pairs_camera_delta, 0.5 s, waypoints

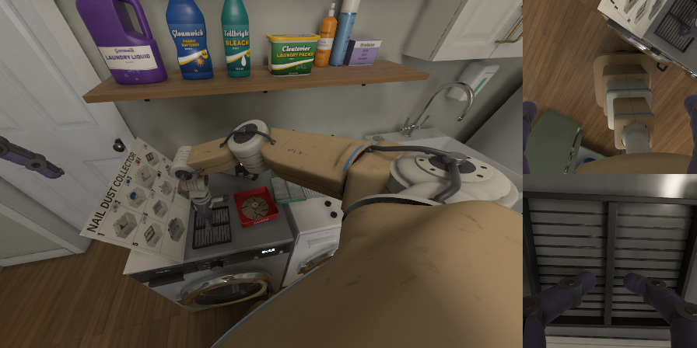R -197 187 682, 0 72 69, 20 68 -71, 23, tips 0 -20 146, 0 20 146. L -338 30 197, 0 72 70, 71 -49 51, 126, tips 0 75 146, 0 -74 147. Base. Head -45 44. Camera 645, 0 -72 -70

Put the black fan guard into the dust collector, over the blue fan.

R: position x=-2 y=+13 z=+13 rotation rx=+0.5 ry=-0.3 rz=+0.3 grip=+1 thumb thumb_x=+0 thumb_y=+0 thumb_z=+0 index index_x=+0 index_y=+0 index_z=+0 | L: position x=+1 y=+0 z=+0 rotation rx=+0.1 ry=+0.0 rz=+0.0 | base forward=+0 left=+0 turn_left=+0.0
